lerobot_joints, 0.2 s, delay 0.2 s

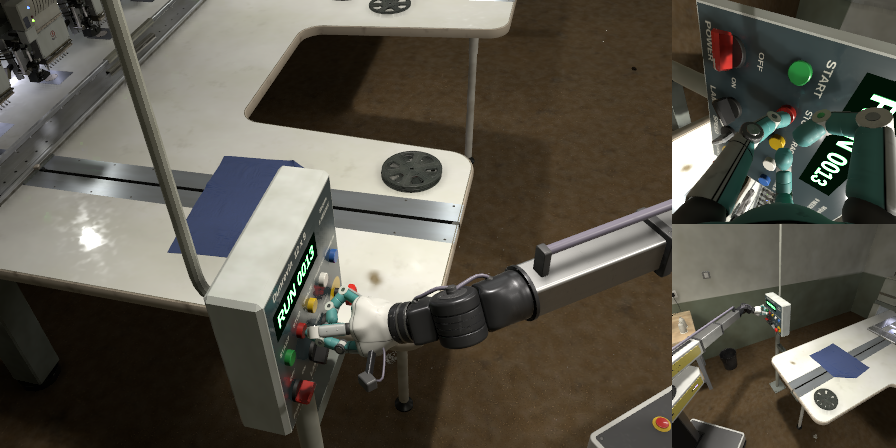R joints -84 170 203 -57 -45 80, 298 966 315, 66 64 -39, 45 8 89, 9, tips 0 0 147, 16 10 108, -16 9 109. Torso joints 752. Camera -378 1205 1155, 69 -31 -66, -47 -88 -9
{"j1.pos": -84.0, "j2.pos": 169.8, "j3.pos": 203.2, "j4.pos": -56.5, "j5.pos": -45.2, "j6.pos": 79.8, "grip.pos": 7, "thumb_x.pos": 0.0, "thumb_y.pos": 0.3, "thumb_z.pos": 146.8, "index_x.pos": 16.5, "index_y.pos": 9.6, "index_z.pos": 108.3, "middle_x.pos": -16.4, "middle_y.pos": 9.2, "middle_z.pos": 108.6, "t1.pos": 751.7}

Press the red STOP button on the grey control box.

{"j1.pos": -83.1, "j2.pos": 176.7, "j3.pos": 209.9, "j4.pos": -55.8, "j5.pos": -44.7, "j6.pos": 78.9, "grip.pos": 7, "thumb_x.pos": 0.0, "thumb_y.pos": 0.6, "thumb_z.pos": 146.9, "index_x.pos": 16.6, "index_y.pos": 9.7, "index_z.pos": 108.7, "middle_x.pos": -15.8, "middle_y.pos": 9.0, "middle_z.pos": 108.8, "t1.pos": 751.7}
